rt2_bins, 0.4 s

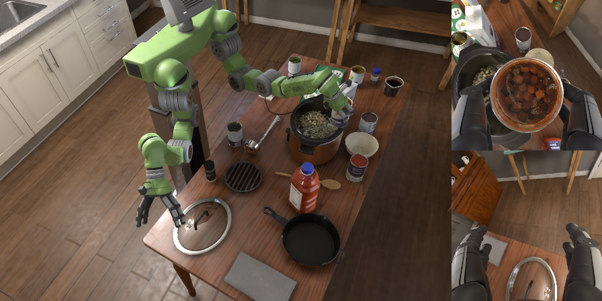R 280 -624 305, 38 -61 -70, -92 -31 -24, 126, tips 18 -74 147, 18 74 147, -18 74 147, -18 -74 147. L 652 151 293, 25 44 -86, 87 -50 0, 57, tips 18 36 146, 18 -37 147, -18 -39 146, -18 39 146. Base. Camera 815 -968 1296, -37 54 -75, 87 49 -8

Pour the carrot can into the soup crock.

0 129 128 128 128 128 128 0 128 128 128 128 128 128 128 128 128 128 128 128 129 128 128 128 128 128 170 128 128 128 128 128 128 128 128 128 128 128 128 59 110 128
